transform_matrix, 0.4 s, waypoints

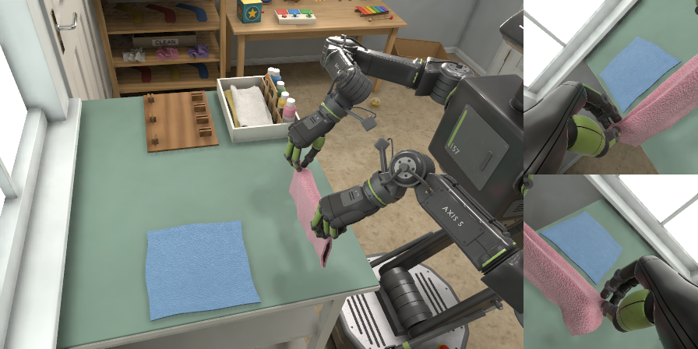R 497 -81 1010, 2 0 -100, 98 18 2, 0, tips 16 42 122, 23 59 125, 5 55 124, -10 43 56, -22 42 51. L 499 127 1012, 2 1 -100, -99 16 -2, 2, tips 17 -42 122, 24 -59 125, 6 -59 125, -10 -43 56, -22 -42 51. Base. Camera 805 594 1682, -21 -68 -70, -97 22 7
right matrix: -0.183 0.983 0.019 0.497 0.983 0.183 0.003 -0.081 0.000 0.019 -1.000 1.010; gripper: 0.000; thumb: 0.016 0.042 0.122; index: 0.023 0.059 0.125; middle: 0.005 0.055 0.124; ring: -0.010 0.043 0.056; little: -0.022 0.042 0.051
left matrix: -0.159 -0.987 0.021 0.499 -0.987 0.159 0.007 0.127 -0.011 -0.019 -1.000 1.012; gripper: 0.002; thumb: 0.017 -0.042 0.122; index: 0.024 -0.059 0.125; middle: 0.006 -0.059 0.125; ring: -0.010 -0.043 0.056; little: -0.022 -0.042 0.051
base: 0.000 0.000 0.000

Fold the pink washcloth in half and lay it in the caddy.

right matrix: -0.183 0.983 0.020 0.499 0.983 0.183 0.002 -0.081 -0.002 0.020 -1.000 1.024; thumb: 0.019 0.063 0.112; index: 0.021 0.045 0.120; middle: 0.005 0.045 0.119; little: -0.021 0.041 0.051
left matrix: -0.159 -0.987 0.019 0.500 -0.987 0.159 0.000 0.127 -0.003 -0.018 -1.000 1.025; gripper: 0.000; thumb: 0.018 -0.063 0.112; index: 0.022 -0.046 0.120; middle: 0.005 -0.046 0.119; ring: -0.011 -0.043 0.056
